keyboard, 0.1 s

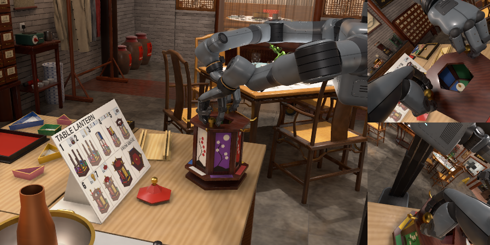R 180 453 1480, 0 100 -1, 71 0 -71, 29, tips 17 24 124, 26 69 124, 6 69 125, -13 40 66. L 111 458 1325, 2 100 0, 78 -2 -62, 29, tips 17 -24 124, 26 -70 125, 6 -69 125, -13 -41 67. Base. Camera 712, 1 33 94, 100 -3 0

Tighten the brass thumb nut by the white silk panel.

R> q9 L> q9 x1
